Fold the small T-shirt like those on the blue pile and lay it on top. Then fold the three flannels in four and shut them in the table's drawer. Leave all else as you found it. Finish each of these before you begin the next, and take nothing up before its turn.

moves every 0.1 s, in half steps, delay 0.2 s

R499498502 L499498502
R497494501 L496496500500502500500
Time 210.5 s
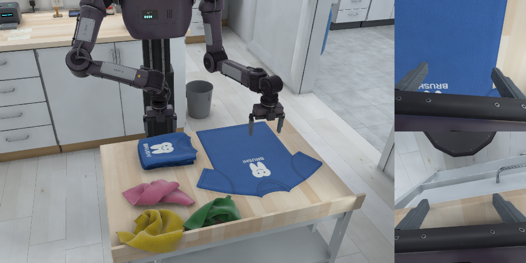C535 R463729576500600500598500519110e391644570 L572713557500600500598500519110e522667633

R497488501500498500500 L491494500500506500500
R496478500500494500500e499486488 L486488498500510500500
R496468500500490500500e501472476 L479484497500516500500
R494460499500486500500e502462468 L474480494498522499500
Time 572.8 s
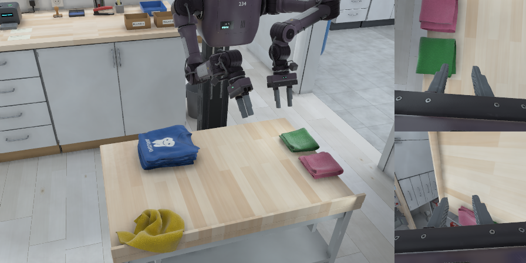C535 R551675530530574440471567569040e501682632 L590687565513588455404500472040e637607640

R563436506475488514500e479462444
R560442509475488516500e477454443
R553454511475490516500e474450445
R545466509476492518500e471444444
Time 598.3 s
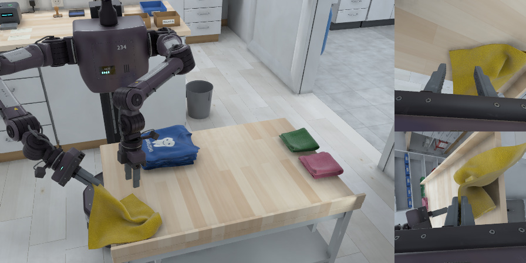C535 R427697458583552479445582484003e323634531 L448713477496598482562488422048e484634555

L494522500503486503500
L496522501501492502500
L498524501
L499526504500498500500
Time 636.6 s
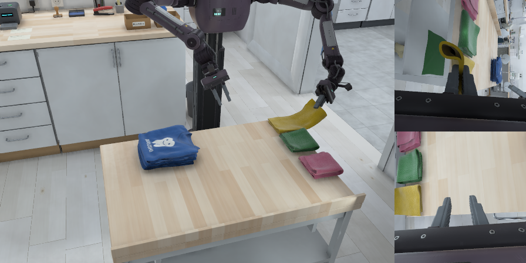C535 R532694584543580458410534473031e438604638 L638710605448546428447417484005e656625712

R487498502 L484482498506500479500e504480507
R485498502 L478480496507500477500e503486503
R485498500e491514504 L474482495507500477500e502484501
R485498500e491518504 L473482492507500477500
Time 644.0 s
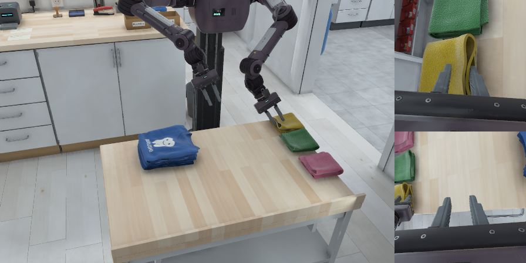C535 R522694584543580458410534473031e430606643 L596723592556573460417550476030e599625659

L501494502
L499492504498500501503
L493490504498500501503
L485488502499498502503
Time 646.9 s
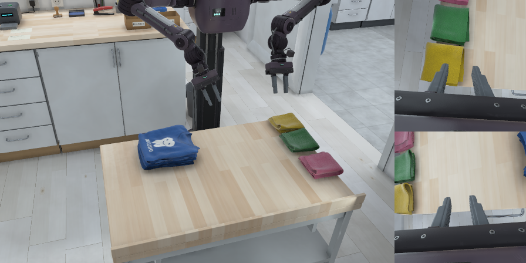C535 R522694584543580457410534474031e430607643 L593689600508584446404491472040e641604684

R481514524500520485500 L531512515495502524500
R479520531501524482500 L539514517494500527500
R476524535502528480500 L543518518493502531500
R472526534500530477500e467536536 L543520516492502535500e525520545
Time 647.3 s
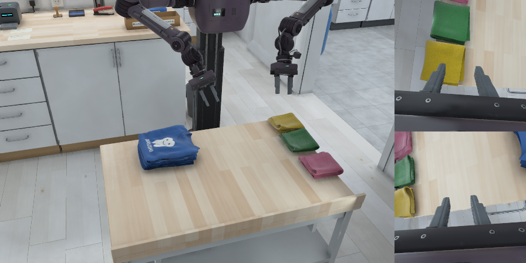C535 R519697587544577454410541483035e425610647 L598691601498583444406479473050e648607692

R470528533500530477500 L545520517491502537500e529524566
R473530530500528477500 L539516515492502535500
R478530525500528479500e486526519 L539520515493502531510
R481532524501526482500e491534516 L534520512494502529500
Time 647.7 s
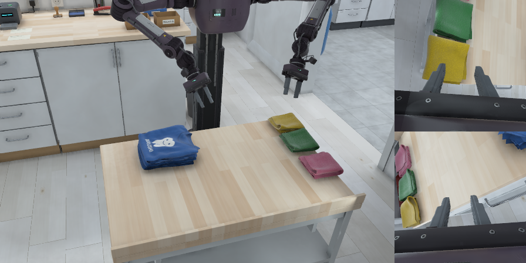C535 R512703595545569443418557505035e417617656 L608696605475575439416452475050e657614711

R482530520501524482500e495528511 L532520513494502529500
R480532519501524482500e500530506 L530520513494502527500
R479534521501524482500 L530522511494504527500
R484536520501524482500 L530522511494504527500
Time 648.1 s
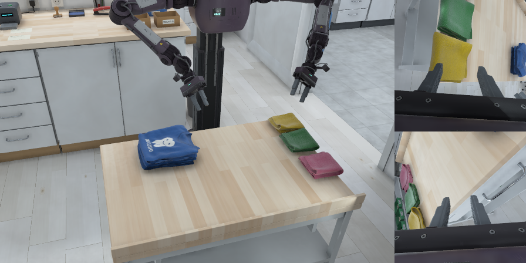C535 R508710599542563435430568521035e415624659 L615701607458565437428433479060e658618717

R484538518499524481500 L530522511494504527500
R484540518499522481500 L528524510494502527500
R485538516501522484500e516542496 L526526510494502527500
R485538515501522484500 L521524508494502527500
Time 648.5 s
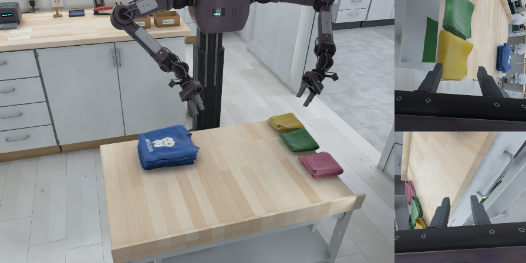C535 R505718603539559429443576531035e417629658 L622705609445554436441421484060e658622718

R486540513501522484500 L515524506495504526500
R490538507500518485500 L511524505493504523500
R493538504499516487500 L506526502494502521500
R494540498501516488500 L501528498496502522500
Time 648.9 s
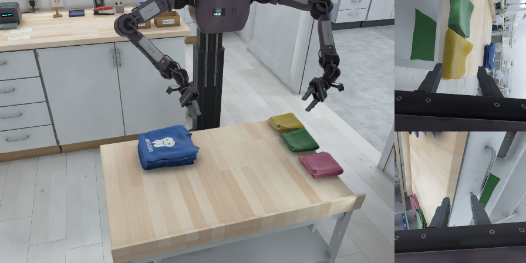C535 R502727606534555423459582540035e421638657 L627711610434539436458410488060e656631715

R497542495501516490500 L495528495494504521500
R499542489501516490500 L492530491494504521500
R500544485501514490500 L490532491494504521500
R501540484501512490500 L490530491495502519500
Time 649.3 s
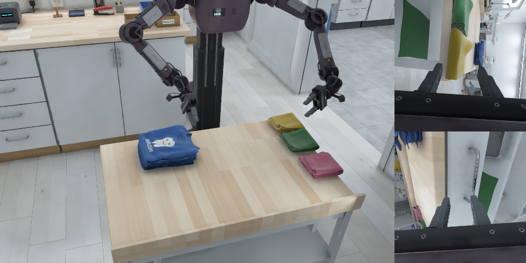C535 R501736605529552420472585545035e426646656 L627717610427525436474404493060e650645711

R500536485500510492500 L490528491496502515500
R499526489500508494500 L492520491497502512500
R500518494501506496500 L493512496498502508500
L496504501499500504500
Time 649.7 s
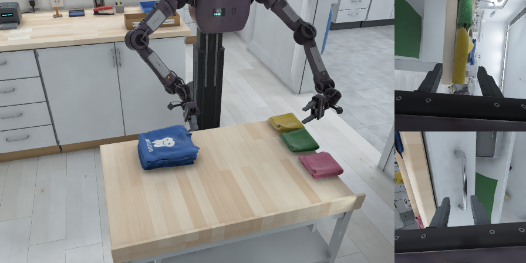C535 R501746601525550417484587547035e433655656 L625725607422510438489401497060e632662700

L498498501
R499498502
L499494502500500500500
hold
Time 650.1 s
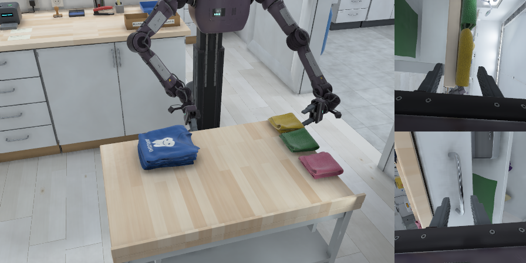C535 R501747601524550417486586548035e434655656 L625727607422508438492400498060e629664697

R500500500500500500491
R501502496
R503506490
R507512483498500499500e517506490
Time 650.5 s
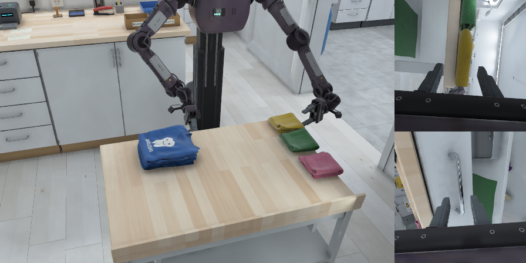C535 R501748600524550417486586548035e434655656 L625726607422508438492400498060e629664697

R509516477
R507516475
R506516479
R503512482
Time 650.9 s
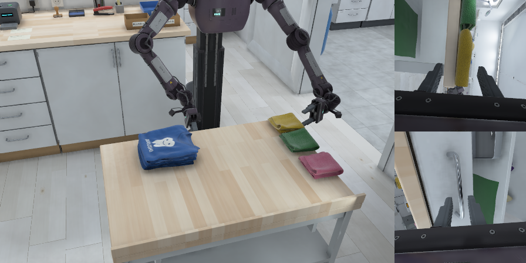C535 R503750597524550417486587548026e437657655 L625726607422508438492400498060e629664697

R504510485
R504508487
R503508488
R503504490
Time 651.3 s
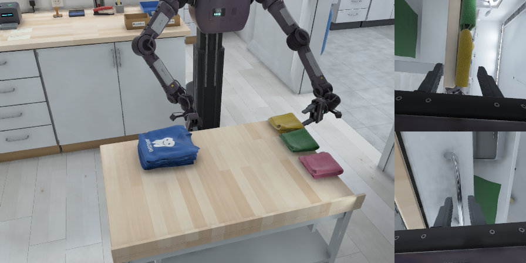C535 R504753592524550417486587548026e440659654 L625726607422508438492400498060e629664697

R502502494
R501500498
hold
hold
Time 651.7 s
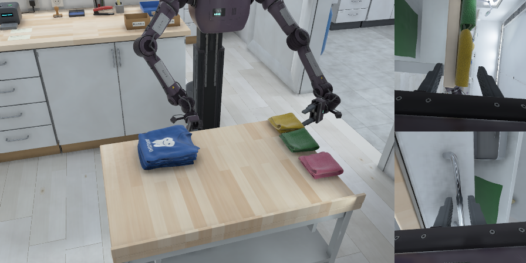C535 R505755590524550417486587548026e441659654 L625726607422508438492400498060e629664697

R498498501500500500474
hold
hold
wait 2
R499500502
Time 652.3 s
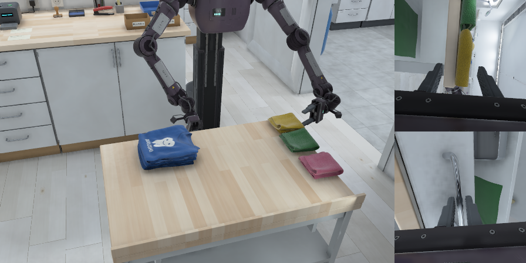C535 R505755589524550417486587548010e441659654 L625726607422508438492400498060e629664697

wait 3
R498500506
R498500508
R496500513
R495500517
R494500519
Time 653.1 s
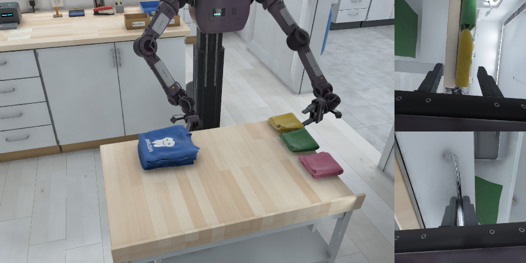C535 R505755589524550417486587548010e441659654 L625726606422508438492400498060e629664697

R494502521
R494502521
R494502521
R494502519
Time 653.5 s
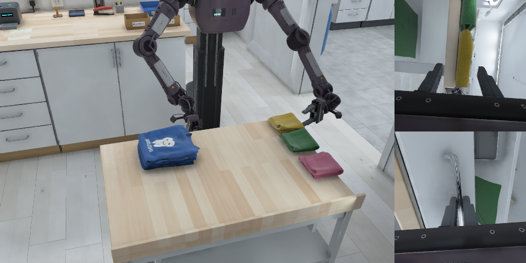C535 R504755592524550417486587548010e440660654 L625726606422508438492400498060e629664697

R495502517
R496502515
R496502515
R496502513
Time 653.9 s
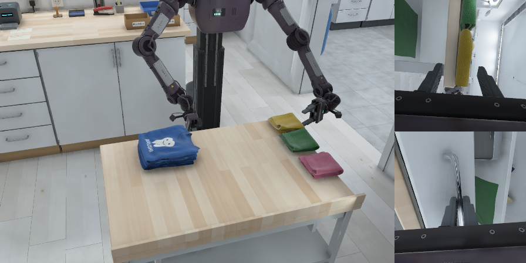C535 R503755594524549417486587547010e439660655 L625726607422508438492400498060e629664697

R497502512
hold
hold
R498502506
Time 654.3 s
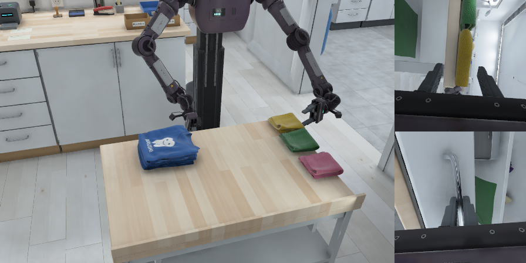C535 R503755596524549416486587547010e439660656 L625726607422508438492400498060e629664697

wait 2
R497502510
R496502513
R494502521
R492502527
R490502535
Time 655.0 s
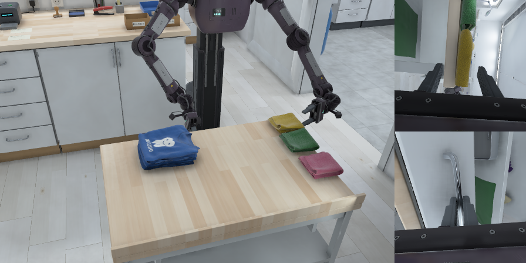C535 R502755597524549416486587547010e438660656 L625726606422508438492400498060e629664697

R489502538502498501500
R487502544
R486502548
R486502550
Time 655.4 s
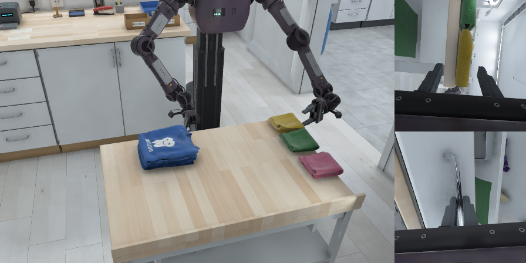C535 R500755604524550417486587548010e437660658 L625726607422508438492400498060e629664697

R486502550
R485502552
R485504552
R485504552502498499500
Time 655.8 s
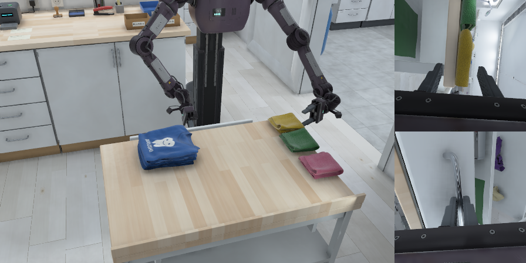C535 R498755613524550417486587548010e435662662 L625726607422508438492400498060e629664697

R486504550
R487504546
R488504542
R489504538
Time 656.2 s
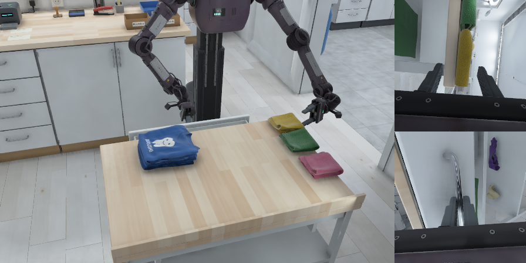C535 R495755622524550417486587548010e434663664 L625726607422508438492400498060e629664697

R491504533
R493504525
R495504517
hold
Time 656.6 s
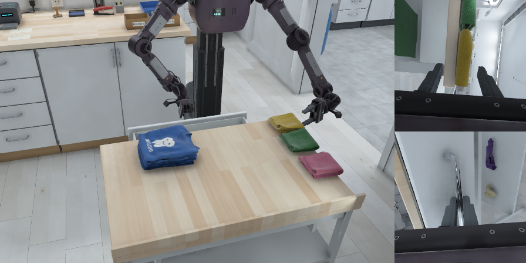C535 R493755629524550417486587548010e433664667 L625726607422508438492400498060e628664697

hold
hold
R498504508
R497504510
R496504513e491498510
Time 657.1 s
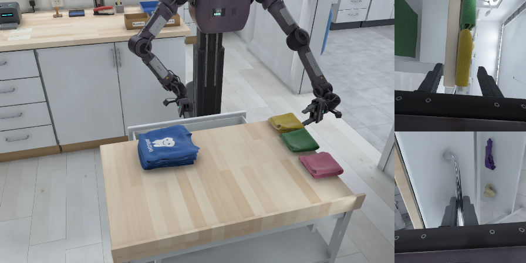C535 R492755630524550417486587548010e432664668 L625726607422508438492400498060e628664697

R496504515e490500512
R495502517e493500510
R495502517e493500509 L497498503
R495502517e493500509
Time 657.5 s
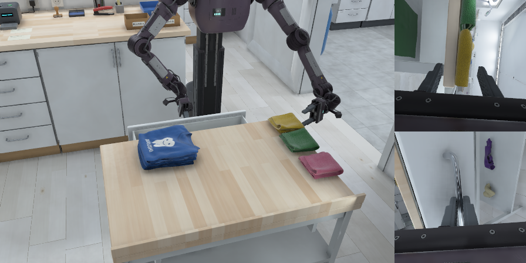C535 R492755632524550417486587548010e432665669 L625726607422508438492400498060e628664697

R495502517
R495502517
R496502515
R495502517
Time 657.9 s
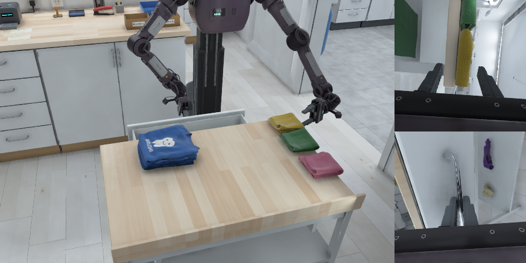C535 R491755634524550417486587548010e431665671 L625726607422508438492400498060e628664697

R495502517e492500512
R495502517e489498516
R495502517e492498512
R495502517e493500509
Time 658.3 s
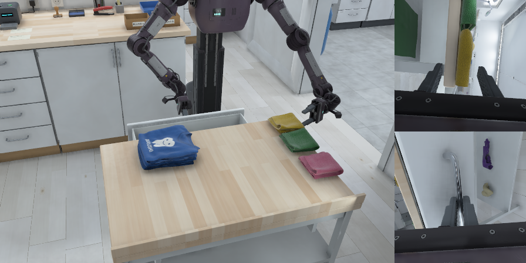C535 R490755637524550417486587548010e430666674 L625726607422508438492400498060e628664697

R496502515e493500509
R496502515e493498510
R495502517e495498511
R495502517e495500509
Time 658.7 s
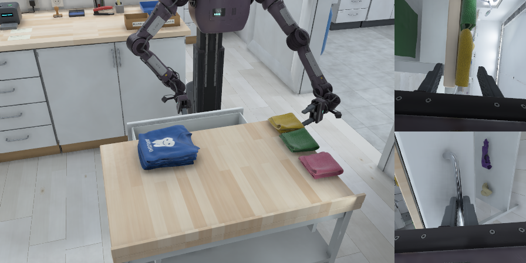C535 R490755639525550417486587548010e429666676 L625726607422508438492400498060e628664697

R495502517e493500509
R496502515e493500509
R496502515e495498511
R496502515e495498511
